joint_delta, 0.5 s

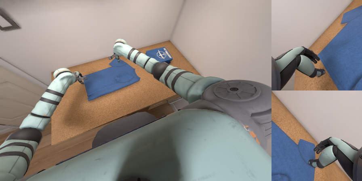R joints 53 15 -32 57 39 -71 53, 639 -110 908, 0 0 -100, 100 4 0, 31, tips 12 18 105, 18 61 105, 3 61 105. L joints 35 31 -35 88 43 -82 67, 551 189 889, 0 0 -100, -100 -3 0, 30, tips 12 -18 105, 18 -61 105, 3 -61 105. Torso joints 340. Base. Camera 74 -25 1450, 41 -19 -89, -38 -92 2

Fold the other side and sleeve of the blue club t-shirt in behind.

R548483499394505563452501t500499500i500500500m500500500 L587459491320497594418501t500500500i500500500m500500500 B500500500
